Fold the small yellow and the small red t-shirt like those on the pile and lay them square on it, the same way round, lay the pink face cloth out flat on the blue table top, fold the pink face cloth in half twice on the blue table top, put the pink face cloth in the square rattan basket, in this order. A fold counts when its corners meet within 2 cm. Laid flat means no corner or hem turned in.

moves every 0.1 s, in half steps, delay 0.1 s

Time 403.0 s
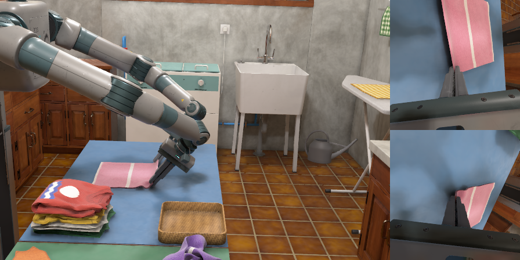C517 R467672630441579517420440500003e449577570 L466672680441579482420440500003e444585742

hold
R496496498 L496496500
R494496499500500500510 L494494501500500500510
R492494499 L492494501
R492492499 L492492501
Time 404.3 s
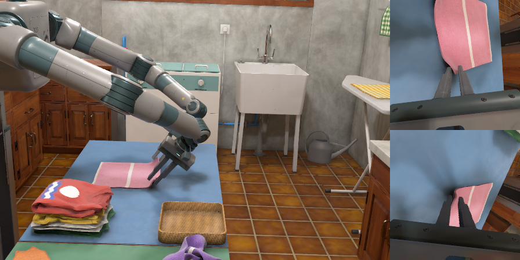C517 R468670629440579517420440499018e450576571 L467670680441578482420440500018e445584742

R528482499 L530482501
R520486500 L520486498
R508482499500500496500 L508482499502500496500
R498474498501500492505 L498474500501500492505
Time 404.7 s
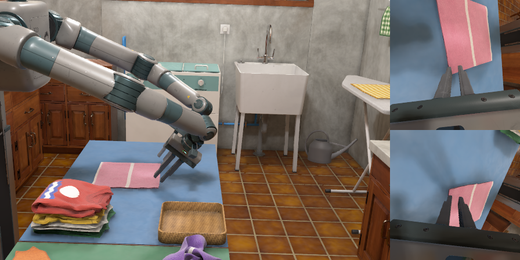C517 R474667629440578517420439500018e451575574 L472667681440578482420439500018e447583738

R487456495500500482500e502450440 L486454503500500482500e498464559
R475440492500500476503e499430414 L474436503502500476504e490450583
R455432492499500470500 L452430503501502468500e482444602
R433434493497502466503 L430436501503502466503
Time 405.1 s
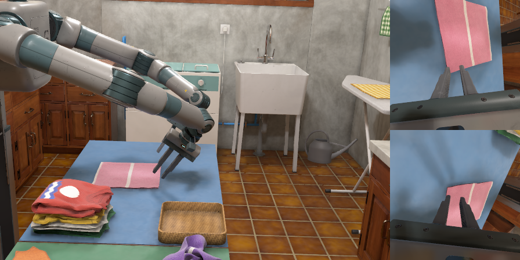C517 R473662629446583516416446500026e451568566 L472662681447583483416446499026e446578746

R411446493497502466500 L405448499503504466500
R393458495495502466503 L389458497505506465504
R383468494495502466500 L379468496505506465500
R379472494493500467500 L377474496505506465500
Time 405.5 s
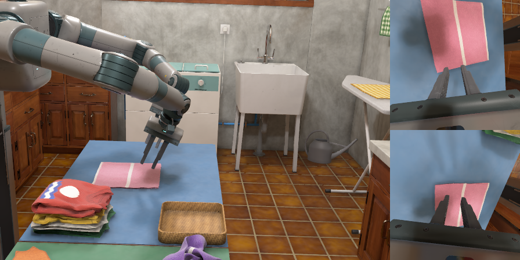C517 R461653628463592514407463501032e449555550 L459653681464592486407463500033e442570762

R377480494495500468500 L375482496505504465500
R377488496495500468500 L373490497503504468500
R377502496497502470500e495500488 L373502495501502472500
R377512498499500472503 L375512495499502474500
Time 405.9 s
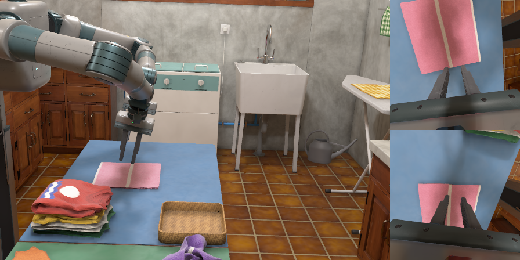C517 R443650627481598510402481503032e446548543 L440650680482598489402482502033e438569770

R389518499502500476500 L387518495500502478500
R407516499502500480500 L403518496500500480500
R432512499 L427512497499500486500e491534489
R452508501501500490500 L449508497499500490500e495524490
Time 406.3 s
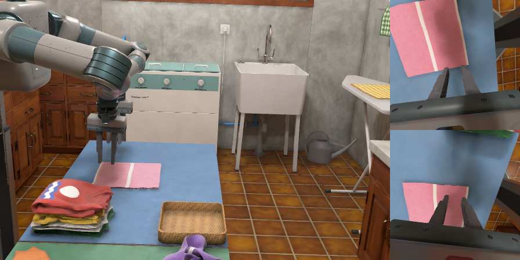C517 R425653626496599510400496503035e445554543 L422653680496599490400496503033e435576770

R472504501 L470504499
hold
hold
hold
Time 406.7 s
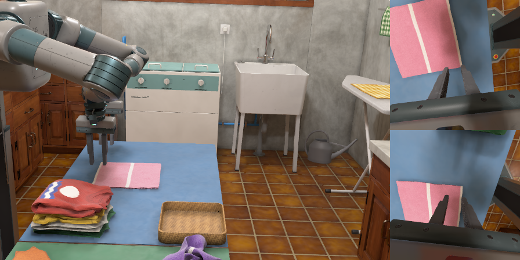C517 R420654626500599511400500503035e445558544 L416654680500599489400500503033e434579769

hold
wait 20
R496506500 L498506500
R496518498 L498516500
R496536498e496522502 L498536500
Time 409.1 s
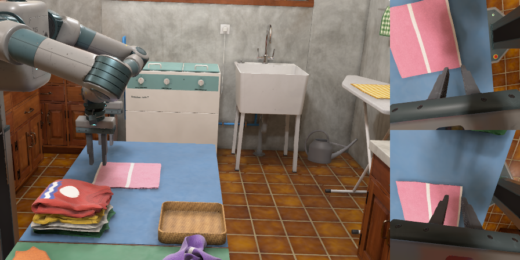C517 R419654626500599510400500503035e445558544 L416654680500599489400500503033e434579769

R496554498e494534505 L498554498
R498572498e490546505 L500572498
R496584498e486558505 L500584498
R496580498e486556503 L500580500
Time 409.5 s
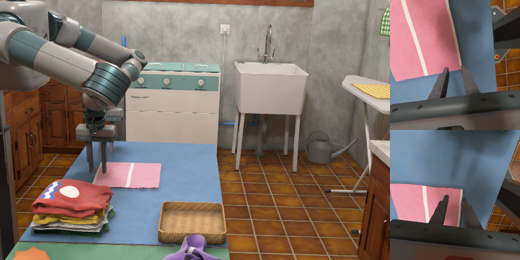C517 R419663626500599510400500503035e444563545 L416663680500599490400500503033e432583769

R496570498e486550503 L498570500
R496552498e490534503 L498552500
R498534498 L498534500
R498520498 L498518500
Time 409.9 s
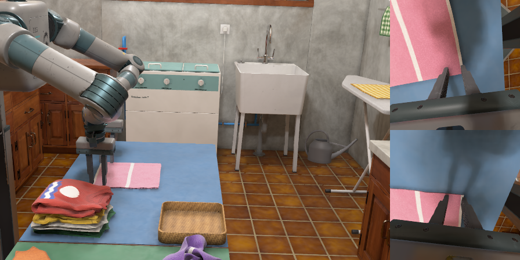C517 R419674626500599510400500503035e442571545 L416674680500599490400500503033e429589768

R498508500500500500497
R498506500500500500496 L498506500
hold
hold
R498506500500500500503
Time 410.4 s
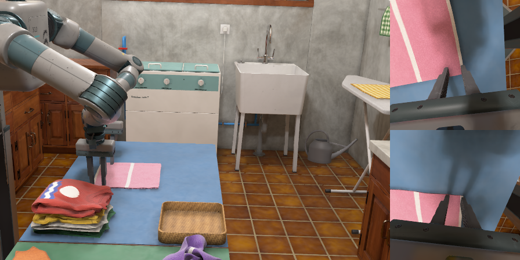C517 R419675626501599510400500503032e442573546 L416675680500599489400501503033e428590768

hold
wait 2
R502506500 L500506500
R504506500500500502495 L502506500500500500496
R506506499 L504506500
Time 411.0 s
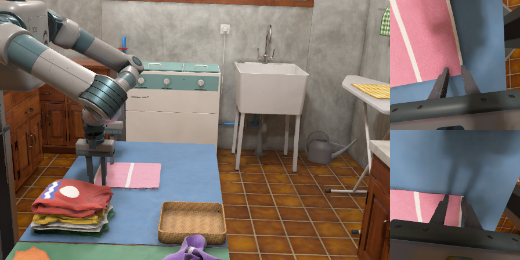C517 R419675626501599510400500503034e442573546 L416675680500599489400501503033e428590768

R506506499500500502495 L506506499500500500495
R508506499 L508506499
R508506499500502500494 L510506499500500500495
R510506499 L510506499
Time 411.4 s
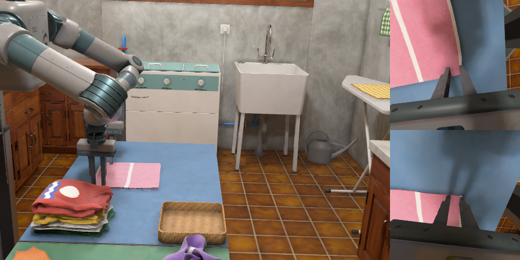C517 R419675626500599510400500503025e442572546 L417675679500599490400500503024e428590768

R510506499500502500495 L510506499500500500494
R512506499 L512506501
R512506499502500500492 L512506501500500500493
R510506499502500500493 L510506501500500500493
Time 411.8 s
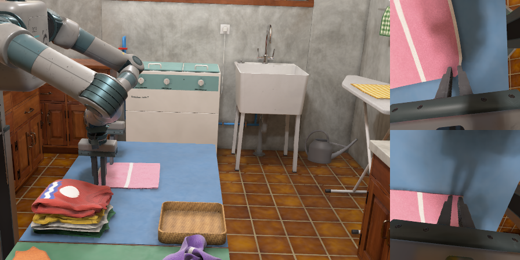C517 R421675626500599510400499503015e442572546 L418675679500599490400500503015e429589768

R506506499500500498495 L506506501500500500495
R504506498500500498500
hold
hold
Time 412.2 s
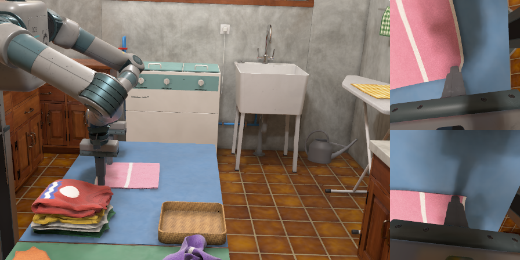C517 R422675626500599511400500503000e442571545 L419675679500599489400500503000e429589768

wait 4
R502500498 L500500502
R500492498498500500522 L498494502502500498522
R490488499494500499500 L490488501506498497500
R478484500487500495536 L480486502512498495527
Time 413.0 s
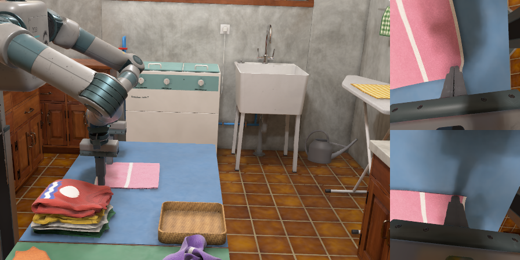C517 R422675626500599510400500503006e442571545 L419675679500599490400500503015e429589768

R470486501485500493500 L470484501515500492500
R468488501483500492500 L468488501517500492500
R476496500 L474494501514500495500
R486502499492500497500 L484502502
